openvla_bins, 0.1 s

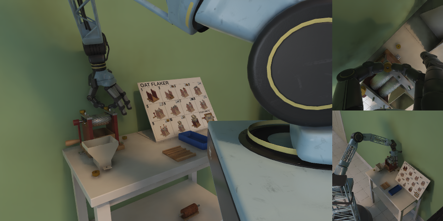R -269 -12 974, 6 91 40, 98 3 -22, 16, tips 0 -21 157, 30 95 176, 0 19 160, -30 94 176. Base. Camera 1155, -4 -98 -22

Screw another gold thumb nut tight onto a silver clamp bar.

128 128 128 128 114 123 4 128 124 130 128 128 128 128 134 130 128 128 128 128 128 128
